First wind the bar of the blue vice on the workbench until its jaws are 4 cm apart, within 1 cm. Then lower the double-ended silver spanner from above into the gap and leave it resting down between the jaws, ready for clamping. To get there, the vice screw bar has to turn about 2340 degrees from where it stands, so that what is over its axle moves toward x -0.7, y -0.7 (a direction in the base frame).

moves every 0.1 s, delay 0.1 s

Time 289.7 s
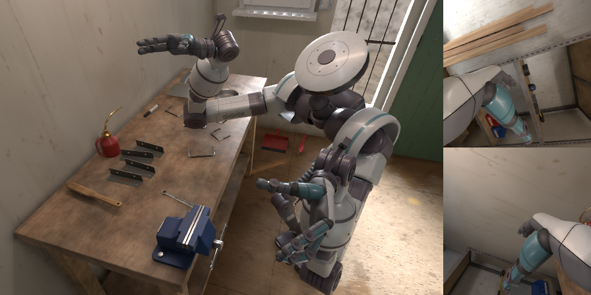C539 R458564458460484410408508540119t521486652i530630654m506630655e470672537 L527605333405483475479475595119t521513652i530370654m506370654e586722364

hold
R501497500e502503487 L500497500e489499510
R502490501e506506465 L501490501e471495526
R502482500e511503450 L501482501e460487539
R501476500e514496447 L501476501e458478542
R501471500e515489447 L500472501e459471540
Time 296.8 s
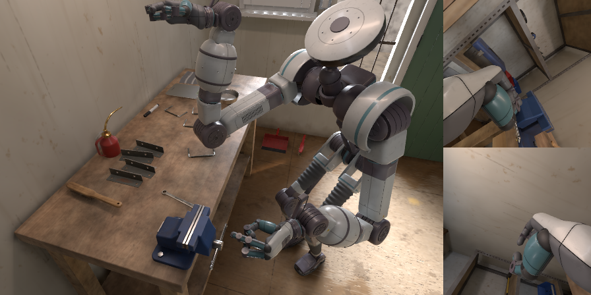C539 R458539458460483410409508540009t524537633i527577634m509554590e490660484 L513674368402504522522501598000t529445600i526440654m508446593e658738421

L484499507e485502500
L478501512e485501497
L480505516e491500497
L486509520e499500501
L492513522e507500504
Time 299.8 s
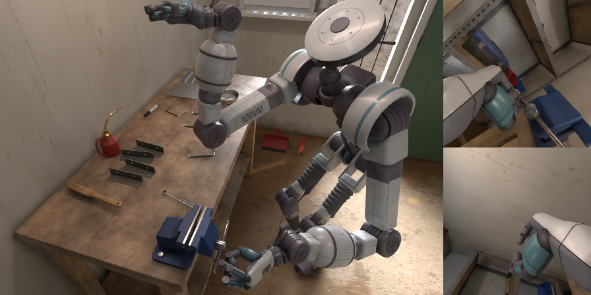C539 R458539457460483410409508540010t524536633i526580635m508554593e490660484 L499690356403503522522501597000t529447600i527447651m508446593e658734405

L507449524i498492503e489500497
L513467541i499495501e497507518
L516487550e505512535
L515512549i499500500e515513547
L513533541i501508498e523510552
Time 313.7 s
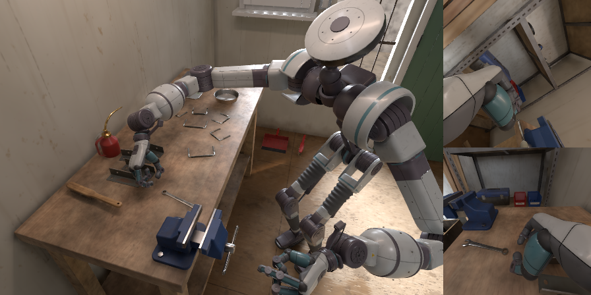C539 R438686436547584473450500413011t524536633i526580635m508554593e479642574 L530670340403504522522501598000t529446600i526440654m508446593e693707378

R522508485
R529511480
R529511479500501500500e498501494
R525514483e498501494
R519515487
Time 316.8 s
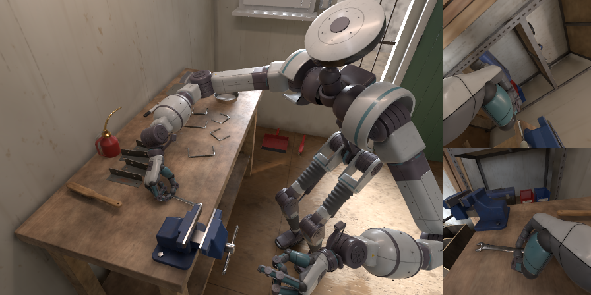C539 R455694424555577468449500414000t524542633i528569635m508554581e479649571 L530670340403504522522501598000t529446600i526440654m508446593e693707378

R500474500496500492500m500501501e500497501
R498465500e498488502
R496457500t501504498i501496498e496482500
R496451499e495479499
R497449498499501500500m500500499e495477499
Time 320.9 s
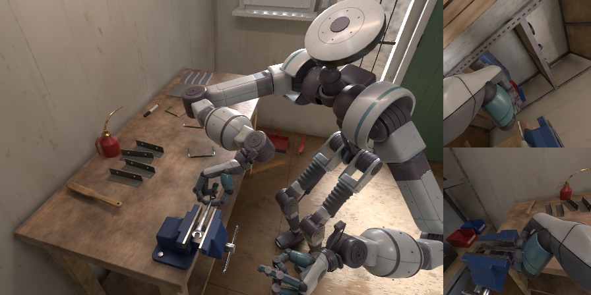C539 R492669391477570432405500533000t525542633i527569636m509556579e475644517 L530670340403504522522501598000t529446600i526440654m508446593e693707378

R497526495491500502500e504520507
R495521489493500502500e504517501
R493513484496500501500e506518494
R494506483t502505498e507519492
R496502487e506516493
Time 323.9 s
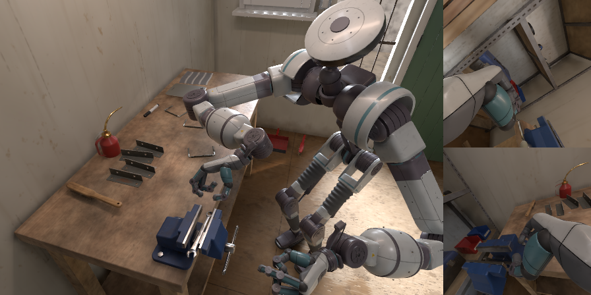C539 R491663397475561425405501532017t524532633i525585635m509554592e475650525 L530670340403504522522501598000t529446600i526440654m508446593e693707378

R496467516e496482512
R498474513e497486509
R498485507e498492505
R499495502e499497502
hold
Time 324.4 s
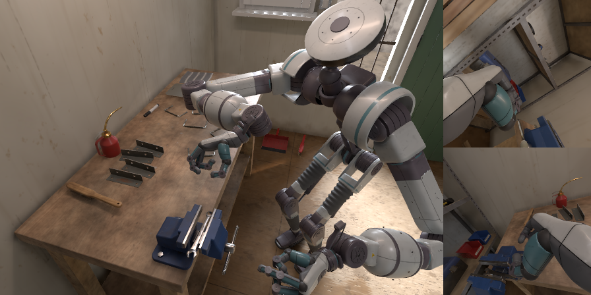C539 R490648405475561425405501532017t524532633i525585635m509554592e473642531 L530670340403504522522501598000t529446600i526440654m508446593e693707378

hold
hold
hold
R500500500
hold
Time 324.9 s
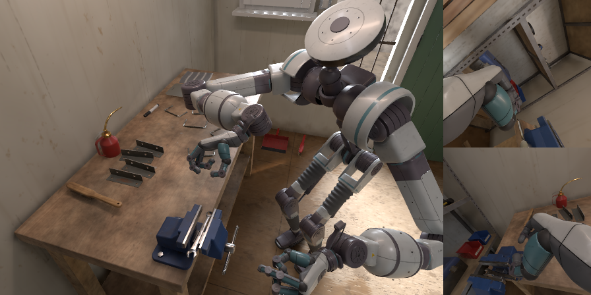C539 R490648405475561425405501532017t524532633i525585635m509554592e473642531 L530670340403504522522501598000t529446600i526440654m508446593e693707378

hold
hold
hold
hold
hold
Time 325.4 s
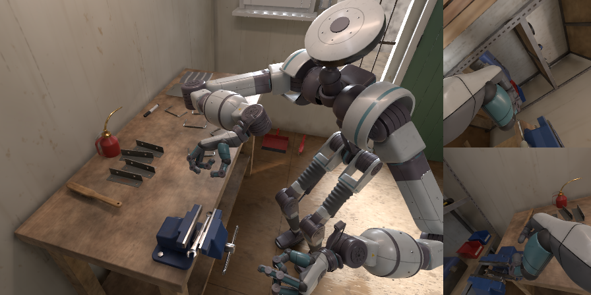C539 R490648405475561425405501532017t524532633i525585635m509554592e473642531 L530670340403504522522501598000t529446600i526440654m508446593e693707378

done
